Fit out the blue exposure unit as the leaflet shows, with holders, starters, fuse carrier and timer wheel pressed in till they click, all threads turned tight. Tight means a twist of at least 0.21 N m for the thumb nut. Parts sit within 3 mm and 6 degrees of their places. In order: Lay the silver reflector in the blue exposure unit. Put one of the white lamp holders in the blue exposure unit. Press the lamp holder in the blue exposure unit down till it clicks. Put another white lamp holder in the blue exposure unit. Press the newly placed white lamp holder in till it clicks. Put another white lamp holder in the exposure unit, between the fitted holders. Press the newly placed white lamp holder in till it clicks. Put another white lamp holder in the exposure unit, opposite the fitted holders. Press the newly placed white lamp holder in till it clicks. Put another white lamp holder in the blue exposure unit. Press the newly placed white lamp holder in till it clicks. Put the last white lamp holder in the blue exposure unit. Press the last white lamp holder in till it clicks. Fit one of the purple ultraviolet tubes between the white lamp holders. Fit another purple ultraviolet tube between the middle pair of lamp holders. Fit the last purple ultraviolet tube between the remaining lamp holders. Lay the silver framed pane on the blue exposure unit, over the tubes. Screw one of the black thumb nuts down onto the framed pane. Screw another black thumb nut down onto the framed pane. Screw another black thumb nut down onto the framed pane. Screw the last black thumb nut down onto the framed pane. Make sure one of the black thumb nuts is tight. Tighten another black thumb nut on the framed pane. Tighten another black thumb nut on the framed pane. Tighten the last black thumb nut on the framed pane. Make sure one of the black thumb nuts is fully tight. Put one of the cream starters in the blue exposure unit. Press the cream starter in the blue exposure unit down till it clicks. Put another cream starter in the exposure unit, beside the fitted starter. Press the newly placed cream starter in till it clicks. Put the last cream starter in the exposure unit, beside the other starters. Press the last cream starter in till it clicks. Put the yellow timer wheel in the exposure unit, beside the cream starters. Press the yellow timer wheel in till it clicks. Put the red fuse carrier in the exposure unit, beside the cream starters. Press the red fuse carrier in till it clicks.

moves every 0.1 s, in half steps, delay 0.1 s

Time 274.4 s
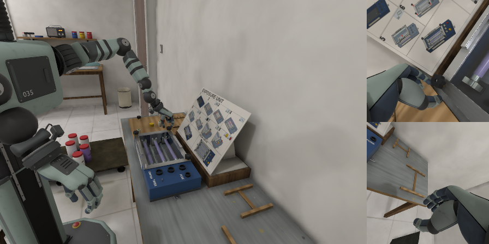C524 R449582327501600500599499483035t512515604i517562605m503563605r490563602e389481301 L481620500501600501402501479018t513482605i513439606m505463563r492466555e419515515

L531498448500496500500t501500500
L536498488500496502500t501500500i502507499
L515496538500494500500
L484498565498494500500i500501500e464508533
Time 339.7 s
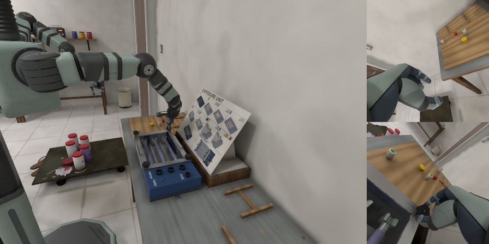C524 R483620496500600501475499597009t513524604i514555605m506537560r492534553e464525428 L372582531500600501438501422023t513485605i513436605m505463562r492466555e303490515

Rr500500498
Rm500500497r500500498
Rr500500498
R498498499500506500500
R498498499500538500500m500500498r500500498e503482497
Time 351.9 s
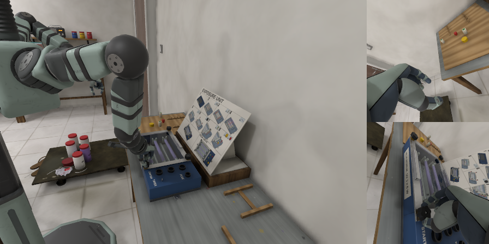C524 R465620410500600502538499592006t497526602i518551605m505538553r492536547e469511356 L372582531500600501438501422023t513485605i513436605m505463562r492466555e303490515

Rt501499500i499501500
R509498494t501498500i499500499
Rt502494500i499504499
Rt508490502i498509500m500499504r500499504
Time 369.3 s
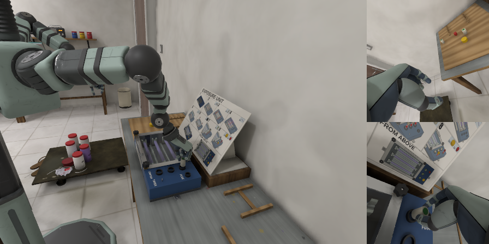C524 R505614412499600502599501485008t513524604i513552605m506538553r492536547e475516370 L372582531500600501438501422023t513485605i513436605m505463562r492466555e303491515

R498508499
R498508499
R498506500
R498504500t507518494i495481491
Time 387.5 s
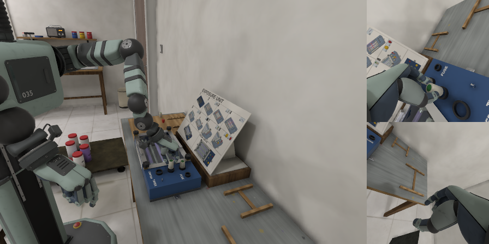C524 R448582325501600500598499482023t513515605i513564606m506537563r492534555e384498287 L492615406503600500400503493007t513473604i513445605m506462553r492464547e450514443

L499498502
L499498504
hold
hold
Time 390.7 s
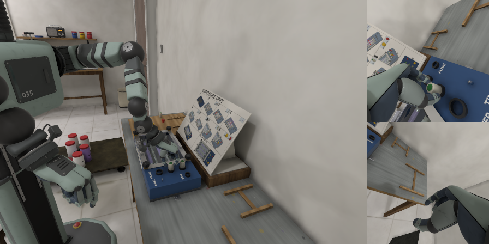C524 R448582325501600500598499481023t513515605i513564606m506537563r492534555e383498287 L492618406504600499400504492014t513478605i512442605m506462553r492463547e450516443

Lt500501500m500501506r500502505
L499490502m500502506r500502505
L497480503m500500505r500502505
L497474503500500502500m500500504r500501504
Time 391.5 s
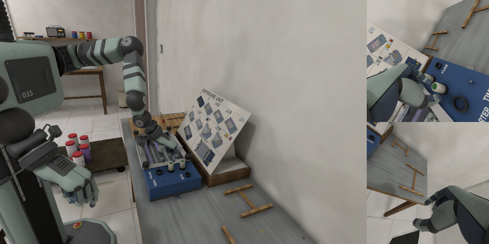C524 R448582325501600500598499481023t513515605i513564606m506537563r492534555e383498287 L489613406501600500400501492015t513480605i512441605m506464562r492466555e450512444

L492508500
L499514502
L499516502
L495520503i500499501
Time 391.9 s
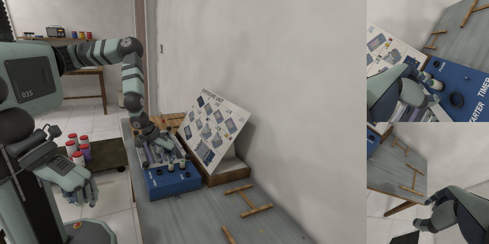C524 R448582325501600500598499481023t513515605i513564606m506537563r492534555e383498287 L488614406502600500400502492014t513480605i513443604m506464562r492466555e450513443

L495524503
L495524505
Li500496502
hold
L493524504501502506500
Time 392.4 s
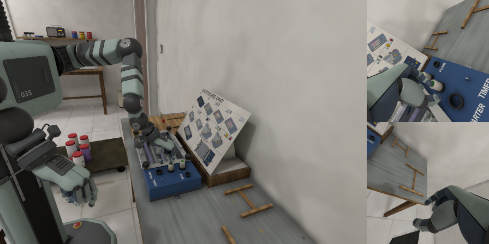C524 R448582325501600500598499481023t513515605i513564606m506537563r492534555e384498287 L488615406504600500400504492013t513480605i513445604m506464562r492466555e450514443

Li500494503
Li500493503
Lt500501500i500491503
L495516503t500505500i500485501
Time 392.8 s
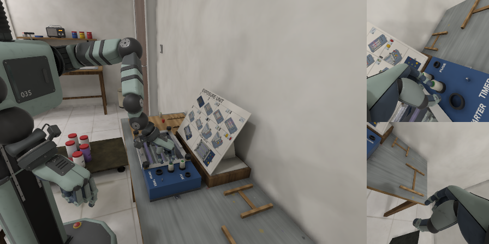C524 R448582325501600500598499481023t513515605i513564606m506537563r492534555e384498287 L488614406504600500400504492013t513480605i513445605m506464562r492466555e450514443

L497506505t500506500i500483501
L501492504i500483500
L501476504i500484500
L497460503i500499499
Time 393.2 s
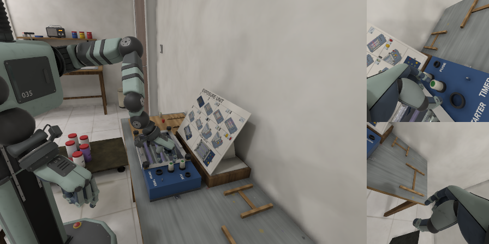C524 R448582325501600500598499481023t513515605i513564606m506537563r492534555e384498287 L489613406502600500400502492026t512485605i513430606m506464562r492466555e450512443

L494452501i500506500
L492446502i500508500
L493446504i500506500e493468514
L497466503
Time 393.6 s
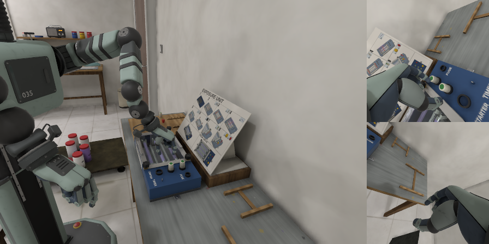C524 R448581325501600500598499481023t513515605i513564606m506537563r492534555e383498286 L488602406502600500400502493025t512486605i513434606m506464562r492466555e448504445

hold
hold
hold
B500501500
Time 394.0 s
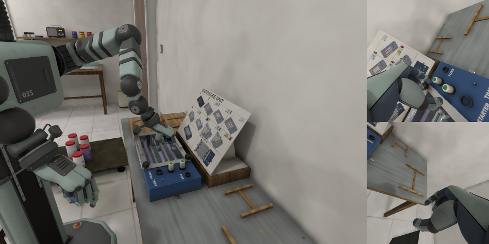C524 R448582325501600500598499481023t513515605i513564606m506537563r492534555e384498287 L488600406501600500400501493024t512486605i513436606m506464562r492466555e448502447

B503509500
B507521501
B509529502
B507525502
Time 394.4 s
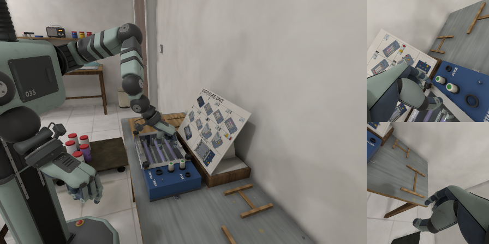C524 R450582330502600501598499481023t513515605i513564606m506537563r492534555e386498291 L490599411502600501400502493024t512486605i513436606m506464562r492466555e450502451

B504513501
hold
hold
hold
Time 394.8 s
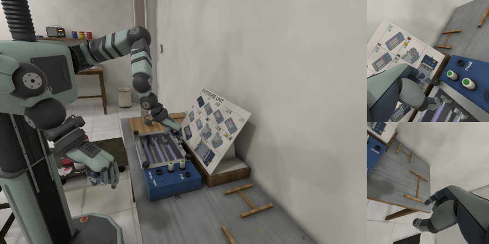C524 R455581337501600500598499482023t513515605i513564606m506537563r492534555e390498297 L493600419501600499400501492024t512486605i513436606m506464562r492466555e453502458

hold
hold
hold
hold
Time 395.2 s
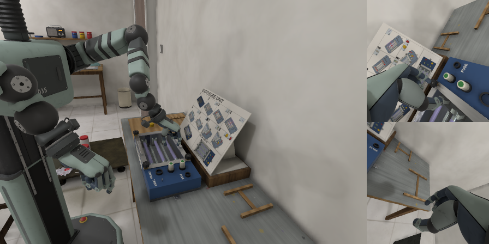C524 R454582336501600500598499482023t513515605i513564606m506537563r492534555e390498297 L493600417501600500400501492024t512486605i513436606m506464562r492466555e453502457

hold
hold
L498500499
R499508504e504510501 L499510504e500514500
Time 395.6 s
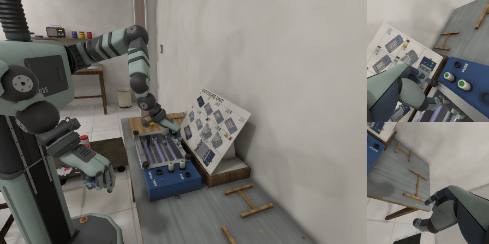C524 R454582335501600500598499482023t513515605i513564606m506537563r492534555e389498297 L493600417501600500400501492024t512486605i513436606m506464562r492466555e453502457

R501524506e504526501 L499524506e500528500
R501532504e502536501 L499534504e500536500
R498530500e500534500 L499530502e500534500
R496518501e502522500 L498518500e500522500
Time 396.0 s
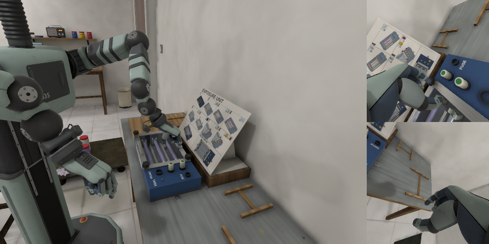C524 R454587336501600500598499482023t513515605i513564606m506537563r492534555e390503297 L493606417501600500400501492024t512486605i513436606m506464562r492466555e453507457

Re502506501
hold
hold
hold
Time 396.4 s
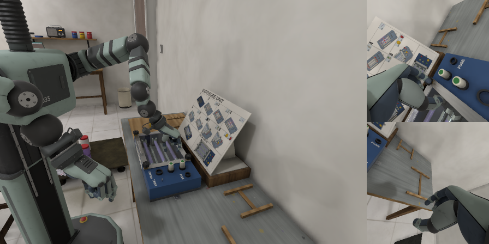C524 R454589336501600500598499482023t513515605i513564606m506537563r492534555e389505297 L493607417501600500400501492024t512486605i513436606m506464562r492466555e453509457

hold
L496500546500498500500t500497500i500503500
L493498592500496500500t500496499i500506499
L490498609498494500500t500499500i500502500
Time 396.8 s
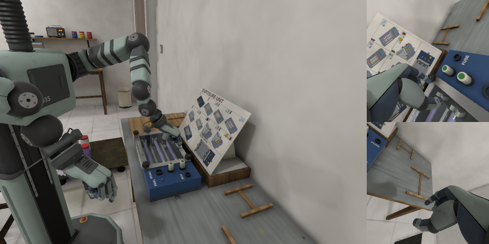C524 R454589335501600501598499482023t513515605i513564606m506537563r492534555e389505297 L493607423501600501400501491022t513485605i513437606m506464562r492466555e453509460

L491500611500494500500t500499500
L492502609500496500500
L493500604500496500500
L493500604500494500500e470502599
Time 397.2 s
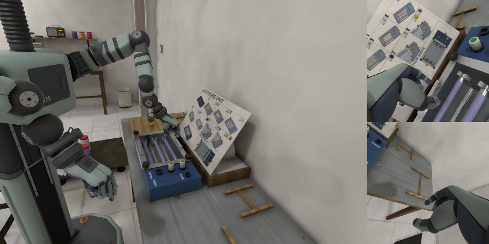C524 R454589336501600500598499482023t513515605i513564606m506537563r492534555e389505297 L491607448501600500401501487020t513483605i513439606m506464562r492466555e450506480

L491500605500494500500
L492500607500496500500
L492500609500496500500
L492498607500494500500
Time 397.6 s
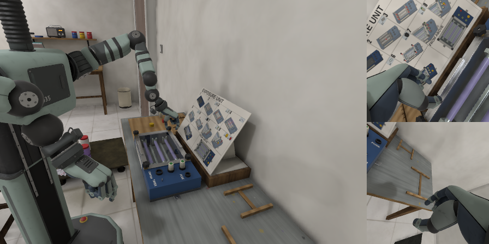C524 R454589336501600500598499482023t513515605i513564606m506537563r492534555e389505297 L490608471501600500401501483020t513483605i513439606m506464562r492466555e442506502

L491498605500494500500
L491500603500496500500e431526575
L489502603500496500500e426532571
L483506603502494500500e426534560
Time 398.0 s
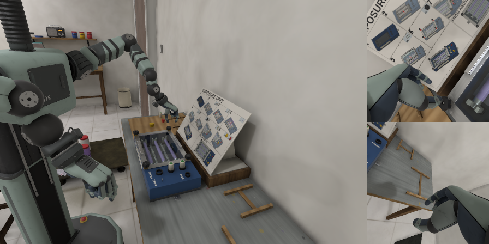C524 R454589336501600500598499482023t513515605i513564606m506537563r492534555e390505297 L488608494501600500402501479020t513483605i513439606m506464562r492466555e427510520

L477510604502494500500e426536552
L472514599500496500500e442514532
R498500499 L469516596500496500500e474474504
L465516596502494500500e501454485
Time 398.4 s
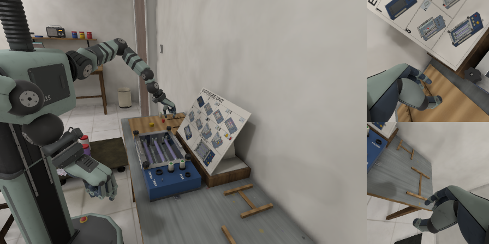C524 R454589336501600500598499482023t513515605i513564606m506537563r492534555e390505297 L483611517501600500403501476020t513483605i513439606m506464562r492466555e411516532

L463518597502494500500e514460480
L462520595500494500500e521478483
L461520597500496500500e524494486
L463518597500496500500e516510496
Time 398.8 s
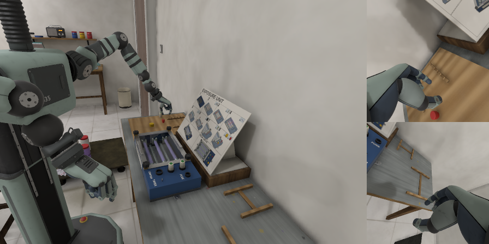C524 R454589336501600500598499482023t513515605i513564606m506537563r492534555e390505297 L476615538500600501404501472020t513483605i513439606m506464562r492466555e413508528

L463518597500494500500
L464520593500494498500
L461522595500494500500
L461520595502494500500
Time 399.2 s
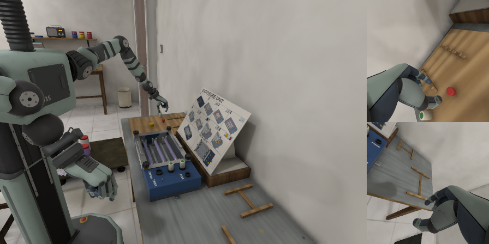C524 R454589336501600500598499482023t513515605i513564606m506537563r492534555e390505297 L468620560500600500405501468020t513483605i513439606m506464562r492466555e413513530

L464520593
L469526581500496500500
L474528566500496500500
L482518537
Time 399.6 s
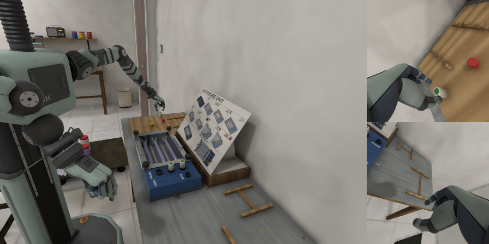C524 R454589336501600500598499482023t513515605i513564606m506537563r492534555e390505297 L461626580500600501406500465020t513483605i513439606m506464562r492466555e407525535

L492504510
hold
hold
hold
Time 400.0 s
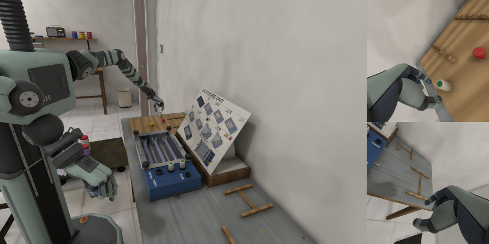C524 R454589336501600500598499482023t513515605i513564606m506537563r492534555e390505297 L459628583500600501406501465020t513483605i513439606m506464562r492466555e405530536

hold
hold
hold
hold
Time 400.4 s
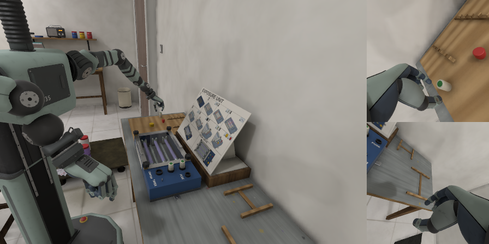C524 R454589336501600500598499482023t513515605i513564606m506537563r492534555e390505297 L459628583500600501406501465020t513483605i513439606m506464562r492466555e405530536

L507504488
L514512480
L510520483
L504522491
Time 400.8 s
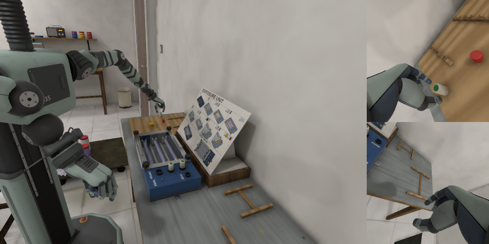C524 R454589336501600500598499482023t513515605i513564606m506537563r492534555e390505297 L462630580500600501406501465020t513483605i513439606m506464562r492466555e405531536

L499514496
hold
hold
hold
hold
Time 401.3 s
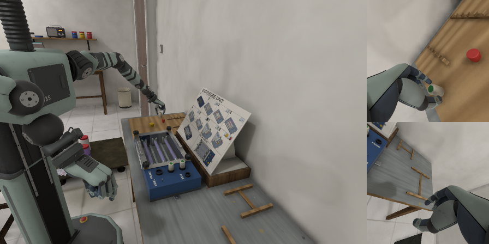C524 R454589336501600500598499482023t513515605i513564606m506537563r492534555e390505297 L462633580500600501406500465020t513483605i513439606m506464562r492466555e403535537

L498498499t500498500i500503500
L498500499t500495500i500506500
Lt500495500i500506500
Lt500495500i500506500
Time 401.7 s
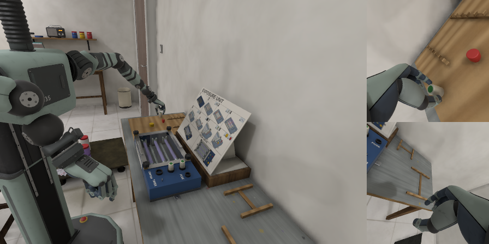C524 R454589336501600500598499482023t513515605i513564606m506537563r492534555e390505297 L462633580500600501406500465015t513481605i513442606m506464562r492466555e402535537

Lt500495500i500507500
Lt500495500i500507500
Lt500500499i500503500
Lt500494498i501507497
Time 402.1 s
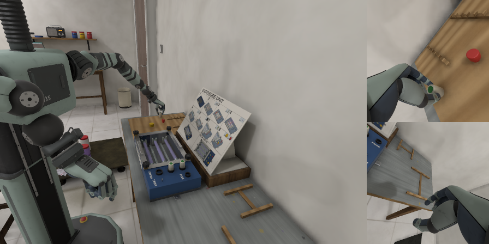C524 R454589336501600500598499482023t513515605i513564606m506537563r492534555e390505297 L462633580500600501406501465009t513477605i513447606m506464562r492466555e402535537

Lt501489496i502512495m500500498r500500498
Lt501484495i502514494m500500497
L496492499r500500497
L495482497t501485496m500500497
